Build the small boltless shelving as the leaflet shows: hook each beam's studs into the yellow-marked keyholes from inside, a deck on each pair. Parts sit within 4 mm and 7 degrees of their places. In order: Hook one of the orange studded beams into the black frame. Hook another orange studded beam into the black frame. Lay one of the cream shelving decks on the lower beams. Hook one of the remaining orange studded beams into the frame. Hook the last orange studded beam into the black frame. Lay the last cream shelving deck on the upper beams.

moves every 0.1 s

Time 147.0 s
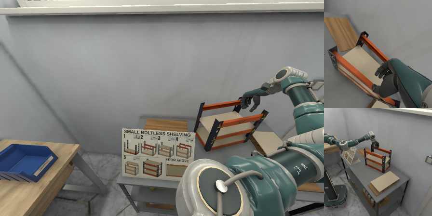C537 R624595376508599486467515593026t515526624i521567626m504567625r487568622l472570609e601563287 E442536

B490498498
B485496497
B481495496
B476494495
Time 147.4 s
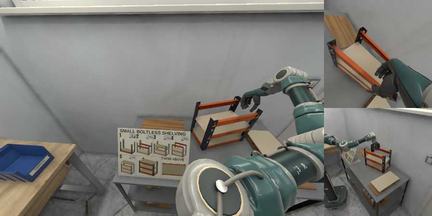C537 R624595376508599486467515593026t515526624i521567626m504567625r487568622l472570609e599563287 E442536

B471494494
B467493493
B463492492
R499500499 B459490491
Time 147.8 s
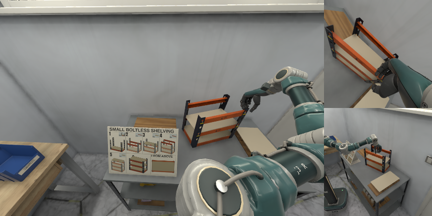C537 R624595376508599486467515593026t515526624i521567626m504567625r487568622l472570609e599563288 E442536

B456490491
B453489491
B451489490
B448488489
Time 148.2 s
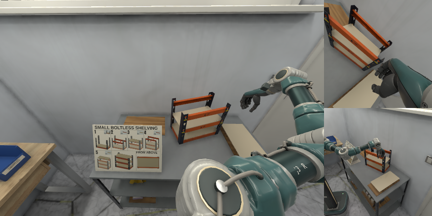C537 R624596376507599486467515593026t515526624i521567626m504567625r487568622l472570609e598563288 E442536

B446488489
B445488489
B444488488
B443487488
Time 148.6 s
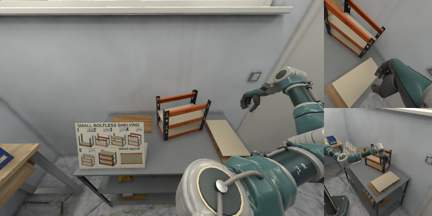C537 R624595376507599486467515593026t515526624i521567626m504567625r487568622l472570609e597563288 E442536

B443487489
B443487489
B444487488
B445488488
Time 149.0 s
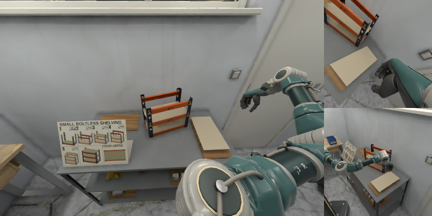C537 R624595376507599486467515593026t515526624i521567626m504567625r487568622l472570609e597564288 E442536

B447488489
B448488490
B451489490
B454490490
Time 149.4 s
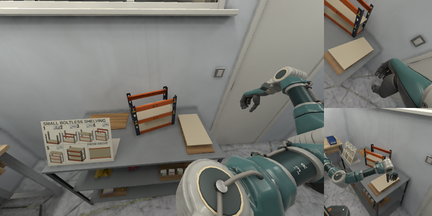C537 R624596376507599486467515593026t515526624i521567626m504567625r487568622l472570609e597563288 E442536

B457490491
B460491492
B464492493
B468493493
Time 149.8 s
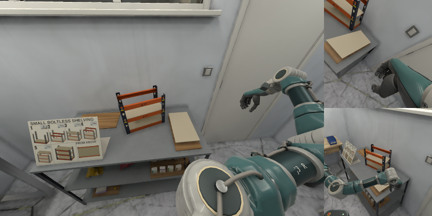C537 R624596376507599487467515593026t515526624i521567626m504567625r487568622l472570609e598564288 E442536

B473493494
B477494496
B482496497
B487497497
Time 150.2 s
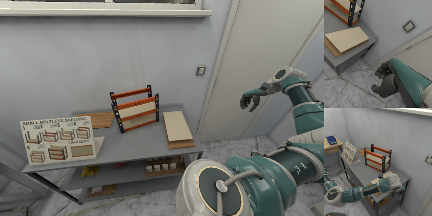C537 R623596376507599486467515593026t515526624i521567626m504567625r487568622l472570609e599563287 E442536

B492498498
hold
hold
hold
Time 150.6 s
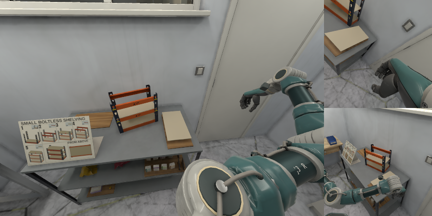C537 R624595376508599486467515593026t515526624i521567626m504567625r487568622l472570609e600563287 E442536

hold
hold
R494498503500497494500l500499500
R488496508500493487500
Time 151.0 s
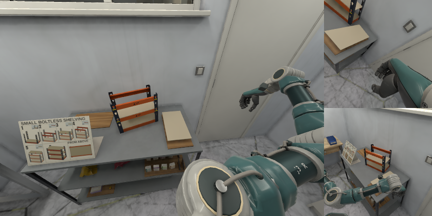C537 R623595377514598487465517592026t515526624i521567626m504567625r487568622l472570609e600563287 E442536

R481494512499488481500
R477494515499485478500t500501500
R474496517499483476500
R473498517499482475500
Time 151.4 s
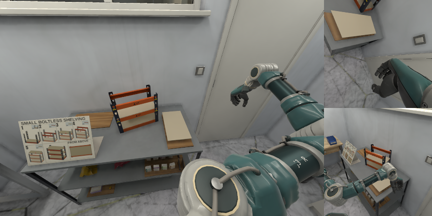C537 R615593384548587493453533582025t515527624i521567626m504567625r487568622l472569609e600558288 E442536

R470499517499481475500
R466502517499479475500
R463506517498477475500
R462509515496476476500
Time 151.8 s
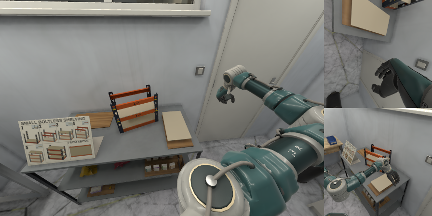C537 R602594392577563511446554564025t515527624i521567626m504567625r487568622l472569609e598552293 E442536

R461512513496476478500
R461515511496476480500
R460519508495475480500
R458523505494474481500e490497519
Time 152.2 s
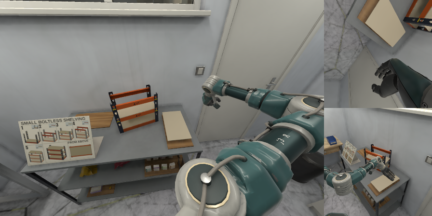C537 R585601398584539538447575539025t515527624i521567626m504567625r487568622l472569609e595548300 E442536

R456527502492473482500e490500519
R456530499492472483500e488500521
R459533495491473485500e489499518
R461534492490473487500e489500517
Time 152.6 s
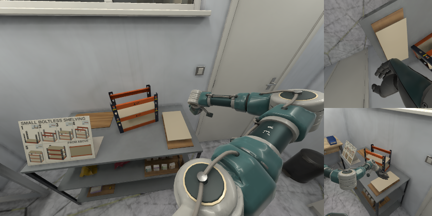C537 R567614398570526566458590508025t515527624i521567626m504567625r487568622l472569609e591547307 E442536

R463536487489473488500e489500516
R463539482488473489500e488500517
R464541477487473490500e489502516
R467541474487474492500
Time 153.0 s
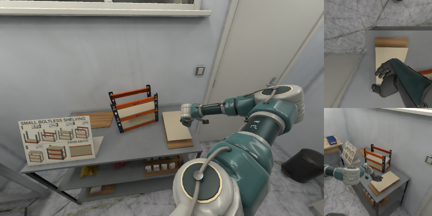C537 R550632391543531585477595478025t515527624i521567626m504567625r487568622l472569609e586548314 E442536

R471539472487476494500
R475537471487479495500
R480539473488481496500
R484543475489484497500
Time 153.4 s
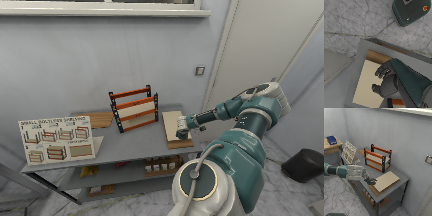C537 R539650380519544588494590456025t515527624i521567626m504567625r487568622l472569609e581549321 E442536

R489545482492489498500
R493544489495494499500
R497538495
R499530497499499500500
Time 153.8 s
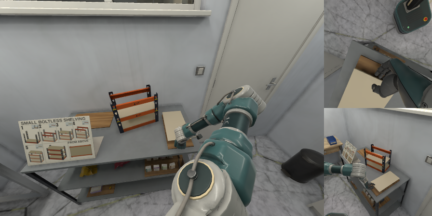C537 R536668375512550586499587450025t515527624i521567626m504567625r487568622l472569609e573556329 E442536

R500521498
R500513498
R500506498
hold
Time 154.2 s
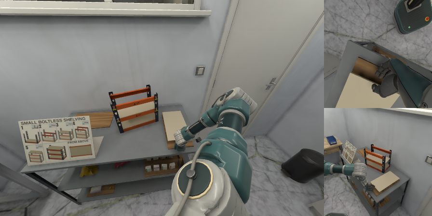C537 R536673375512550586499587450025t515527624i521567626m504567625r487568622l472569609e569559332 E442536

hold
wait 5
R501499499
hold
R500500499
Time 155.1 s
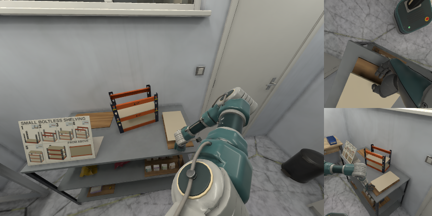C537 R536673375512550586499586450025t515527624i521567626m504567625r487568622l472569609e569559332 E442536

hold
R499500500
R497499505
R494499511500501500500
R495499515
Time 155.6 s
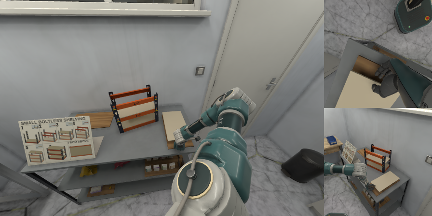C537 R535673378512550586499586450025t515527624i521567626m504567625r487568622l472569609e568560333 E442536

R497500516
R498500516
R497500516
R498500515
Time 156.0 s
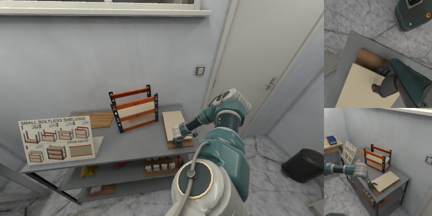C537 R534674385513550586499586450025t515527624i521567626m504567625r487568622l472569609e566562334 E442536

R498500512
R499499507
hold
hold
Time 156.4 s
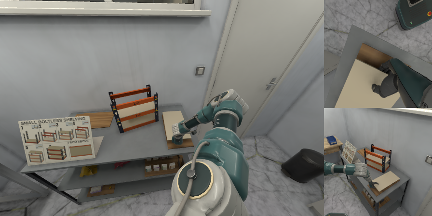C537 R534674389513550586499586450025t515527624i521567626m504567625r487568622l472570609e565562335 E442536

Rt500503500i500496500m500497500r500497500
Rt500505500i500494500m500495500r500495500
Rt500505500i500494500m500495500r500495500
Rt500505500i500494500m500495500r500495500
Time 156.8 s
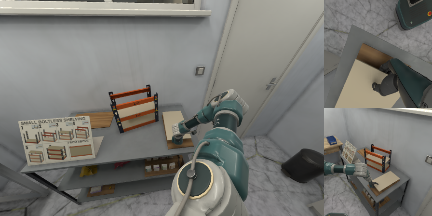C537 R534674389513550586499586450015t515532624i521562626m504562625r487563622l472570609e565562335 E442536

Rt500504500i500499500m500495500r500495500
Rt500504500m500495500r500495500
Rt500505500m500495500r500495500
Rt500505500m500495500r500495500
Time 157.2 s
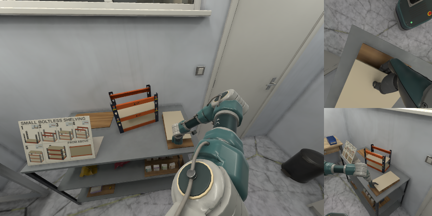C537 R534674389513550586499586450008t515536625i521562626m504556626r487557622l472569609e565562334 E442536

Rt500500499m500495500r500495500
Rt501508497i500494498m500498498r500498499
Rt502522491i500487496m501495497r501496498l500499500
Rt504534484i499482493m501493495r501495498l500498500
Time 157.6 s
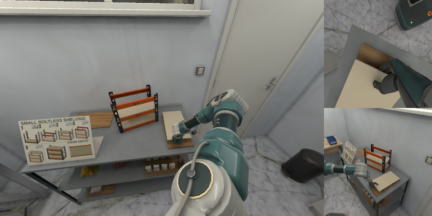C537 R534674389513550586499586450003t515538624i521557625m504555625r487555622l472569609e565562335 E442536

R500499498501500501500t505535482m501491495r501495498
R500499497504500500500r501494498l501498500
R501499495507500498500t504533483m500491495r501494497l501498500
R500498494511500497500r501493497
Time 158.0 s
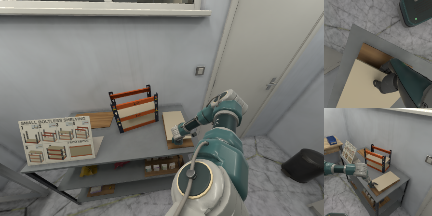C537 R534673388513542590501591458001t515540623i520557624m504555625r488555622l473566609e565563335 E442536

R500496494514499497500m500490495l500499500
R500495495516499497500
R500494495517499497500
R499494496517498498500
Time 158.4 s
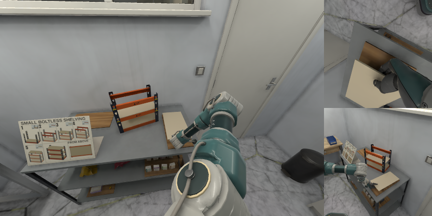C537 R534670387513518597506598481000t515540623i520556624m503555625r488554621l472566609e562566336 E442536

R499494498517498498500t504531484l500499500
R500493498517499497500
R500492498517499497500
R500491498517498497500e486515505
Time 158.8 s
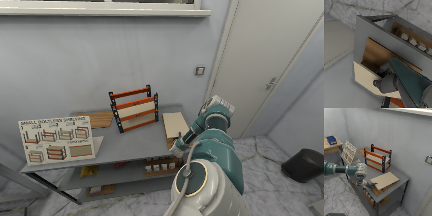C537 R534667387511494599510599505000t515539624i520555624m504554624r488553621l472565609e558571338 E442536

R500490498517498497500t504532483i500488495r500497499l500498500e485514505
R499488499517498497500
R500487499516498498500
R500485498511499499500
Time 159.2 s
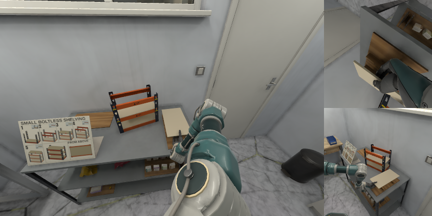C537 R533661387508472596513595527001t516539624i520555624m503555624r488552621l472563609e553576339 E442536

R501483498l500499500
R501487499
R500495499502500500500
Rt503532482l501499500
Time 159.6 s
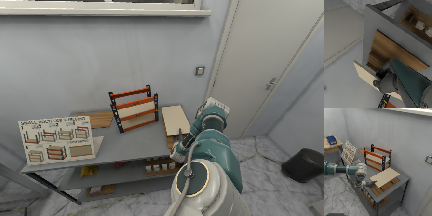C537 R533658387508470595513595529001t516539624i520555624m503555624r488552621l472562609e555574339 E442536

R500499499
hold
R501498499502500500500
R500492499
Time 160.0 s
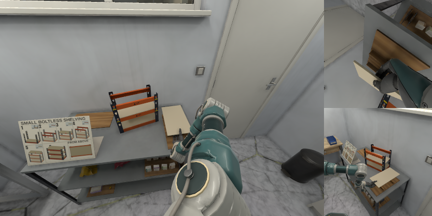C537 R533657387508470595514595529001t516539624i520555624m503554624r488552621l473561609e555574339 E442536

R500480499502500501500
R500467498
R501455498
R501448498
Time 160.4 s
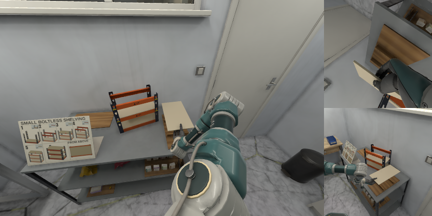C537 R534642387508470595513595529001t516539624i520555624m503554624r488552621l473561609e563565336 E442536

R500445499503500501500
R499444499e533472475
R499441499t502532483i500489496l500499500e532474471
R499441500503499501500e529475470
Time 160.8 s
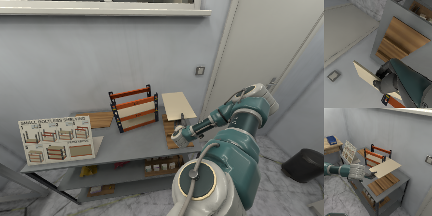C537 R533617387508469595512595530001t516539624i520555624m503555624r488552621l473561609e577552325 E442536

R496443501503497501500e525480470
R491451503503494500500
R487461506502491500500
R481470510502486500500
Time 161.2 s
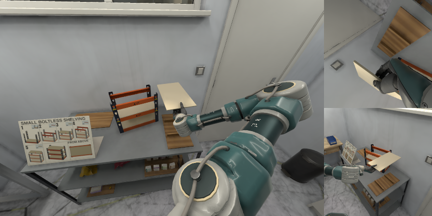C537 R529597389498468595508594532001t515539624i520555624m503555624r488552621l473560609e586544313 E442536

R476478513502481501500
R472482514502478501500
R471484515502477500500e505496492
R471486515501476500500e504500494
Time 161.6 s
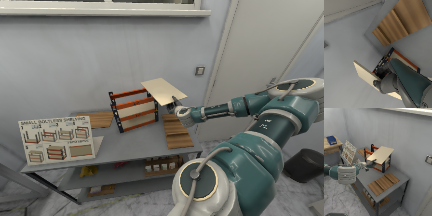C537 R516590396468467589498594534001t515539624i520555624m503555624r488552621l473560609e588541308 E442536

R472487514501477501500e504501496
R472486514501478501500e502506500
R470486514501477501500e501512504
R469486514501476501500e501519507
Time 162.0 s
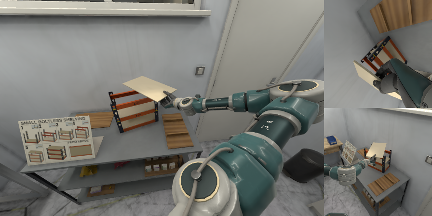C537 R502584401440467573486594531001t515539624i520555624m503555624r488552621l473560609e589541308 E442536

R470487514501476501500e499525511
R471487514501476501500t501533483r501496498l500499500e496530514
R473487513500477500500e492531518
R470483513501476502500e487530522
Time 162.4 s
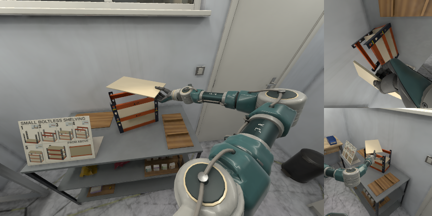C537 R489579407418467548477594525001t515539624i520556624m503555624r488553621l473560609e587550314 E442536

R471485514501477501500e479527529
R471485513501477501500e474522530
R471484512501477501500
R474486510500478502500
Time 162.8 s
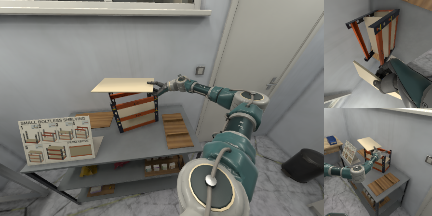C537 R477573412407468517470594516001t515539624i520556624m503555624r488553621l473559609e576559326 E442536

R478486509500481502500
R483489506500486502500
R488492503500491502500
R493494500500494502500
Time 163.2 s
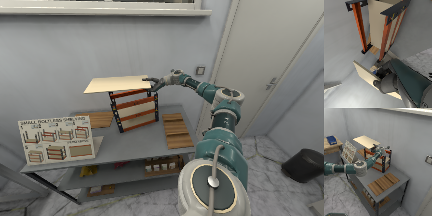C537 R470570414406467499467594509001t515539624i520556624m503555624r488553621l473559609e563561335 E442536

hold
R500498498499500502500
hold
R500498498
hold
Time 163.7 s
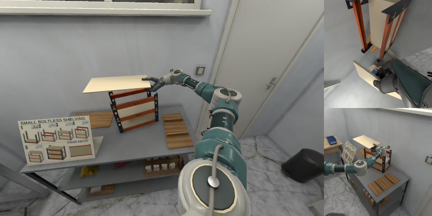C537 R470570414406466498466594509001t515539624i520556624m503555624r488553621l473559609e561561336 E442536

hold
hold
R500498498499499501500
hold
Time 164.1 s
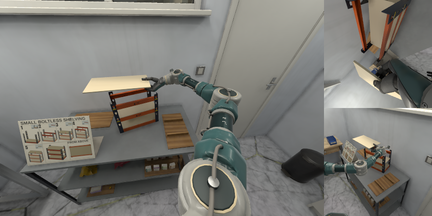C537 R470570414406467497467594508001t515539624i520556624m503555624r488553621l473559609e561561337 E442536

B500499501
B500495502
Rr500497498l500499500 B499490504
B498484506
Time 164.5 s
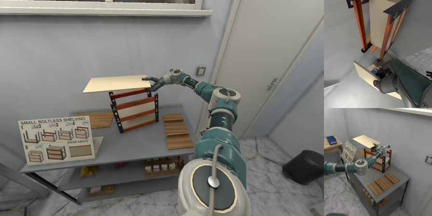C537 R470570415406467497467594508001t515539624i520556624m503555624r488553620l473559609e561561337 E442536

B498478508
R501499498 B497473509
B497470511
B497467513
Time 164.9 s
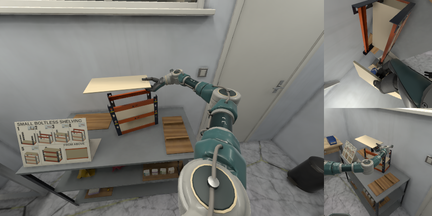C537 R470570415406467497467594508001t515539624i520556624m503555624r488553620l473559609e560561335 E442536

B497463514
B496460515
Rr500498499l500499500 B496459516
B496458516
